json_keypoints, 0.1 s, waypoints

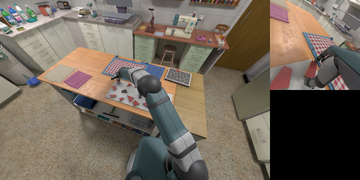R 550 558 45, -7 11 -99, 79 61 2, 35, tips 15 13 124, 15 82 126, 7 44 69. Base. Head 19 53. Camera 10 198 733, 57 20 -80, 33 -94 0
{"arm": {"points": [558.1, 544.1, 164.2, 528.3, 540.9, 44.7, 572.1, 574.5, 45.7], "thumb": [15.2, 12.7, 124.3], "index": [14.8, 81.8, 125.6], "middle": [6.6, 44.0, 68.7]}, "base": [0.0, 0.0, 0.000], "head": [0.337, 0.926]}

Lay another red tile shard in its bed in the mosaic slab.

{"arm": {"points": [557.6, 543.4, 166.8, 533.3, 544.4, 47.5, 565.8, 569.3, 48.1], "thumb": [15.1, 16.6, 124.1], "index": [15.0, 77.9, 125.6], "middle": [6.6, 44.0, 69.5]}, "base": [-0.1, 0.0, 0.000], "head": [0.332, 0.924]}
